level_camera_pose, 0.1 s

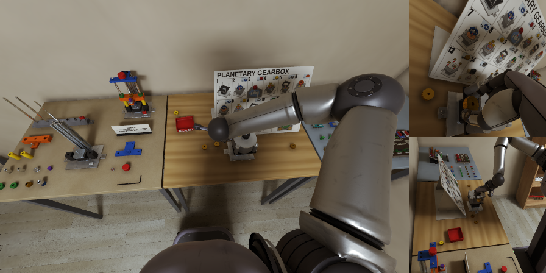R 88 549 357, 1 100 0, 58 0 82, 11, tips 13 22 104, 13 56 105, 5 37 55, -8 35 49. Base. Camera 669, 0 83 55, 100 0 0
R522637339501600500558500582011t500500500i500500500m500500500r500500500 B500500500

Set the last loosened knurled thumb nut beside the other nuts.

R510648347500600500572500570000t500507499i501493499
